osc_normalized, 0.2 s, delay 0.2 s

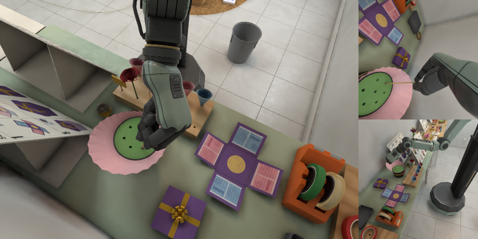R 793 93 971, 40 -51 -76, 69 71 -12, 0, tips 19 45 149, 22 67 150, 8 53 81, -13 50 72. Camera 944 165 1369, -46 -2 -89, -11 99 4

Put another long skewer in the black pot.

[0.000, 0.000, 0.000, 0.000, 0.000, 0.000, 0.94, 0.000, -0.007, 0.000, 0.000, 0.010, 0.000, 0.000, -0.006, 0.024, 0.000, -0.004, 0.030]
